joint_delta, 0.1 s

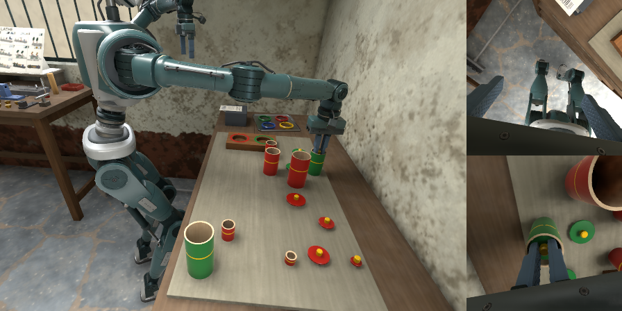R joints 87 44 -98 44 -85 82 -65, 584 -448 924, -1 0 -100, -91 42 0, 12. L joints 128 48 -93 123 -55 97 -104, 313 163 1160, 0 0 -100, 0 -100 0, 110. Torso joints 410. Base. Camera -18 -962 1321, 40 76 -51, 90 -44 4

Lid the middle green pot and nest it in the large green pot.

R495499500498500495499488 B500500500
